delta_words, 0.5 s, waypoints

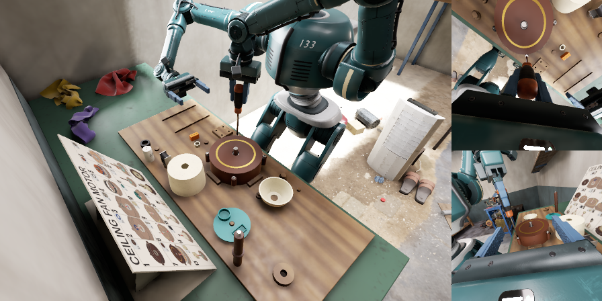R -115 475 742, 63 -1 -77, -77 0 -63, 100. L 37 439 670, -1 100 1, -92 -2 39, 29. Base. Camera 1485, -1 71 71, 100 1 0

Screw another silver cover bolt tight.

R right 0 tipaway 0 L down 6 near 1 tipnear 1 cw 44 close 29 B500500500
